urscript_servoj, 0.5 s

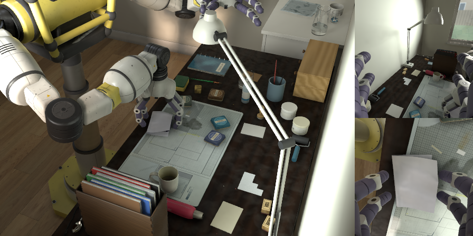R joints 74 12 -87 107 74 -94 63, 515 47 779, 1 0 -100, 86 52 1, 118, tips 30 -72 235, 29 72 234, -29 73 234, -29 -72 235. L joints 12 54 11 126 102 -48 68, 663 350 1210, 61 -79 -7, -79 -61 3, 202, tips 29 117 235, 29 -117 234, -29 -117 234, -29 117 234. Torso joints 610. Camera 1443 -1003 1953, -48 60 -64, 79 61 -1
servoj([1.2879, 0.2081, -1.5102, 1.8601, 1.2994, -1.6486, 1.0916]) # right
rq_move(105) # right
set_thumb([0.030, -0.072, 0.235]) # right
set_index([0.029, 0.072, 0.234]) # right
set_middle([-0.029, 0.073, 0.234]) # right
set_ring([-0.029, -0.072, 0.235]) # right
servoj([0.2098, 0.9430, 0.1931, 2.2068, 1.7791, -0.8306, 1.1868]) # left
rq_move(0) # left
set_thumb([0.029, 0.117, 0.235]) # left
set_index([0.029, -0.117, 0.234]) # left
set_middle([-0.029, -0.117, 0.234]) # left
set_ring([-0.029, 0.117, 0.234]) # left
set_torso([0.610])

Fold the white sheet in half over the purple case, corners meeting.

servoj([1.2755, 0.2127, -1.5180, 1.8614, 1.2795, -1.6378, 1.1026]) # right
rq_move(148) # right
set_thumb([0.030, -0.053, 0.234]) # right
set_index([0.029, 0.049, 0.233]) # right
set_middle([-0.029, 0.050, 0.233]) # right
set_ring([-0.029, -0.050, 0.234]) # right
servoj([0.2093, 0.9420, 0.1936, 2.2060, 1.7801, -0.8309, 1.1851]) # left
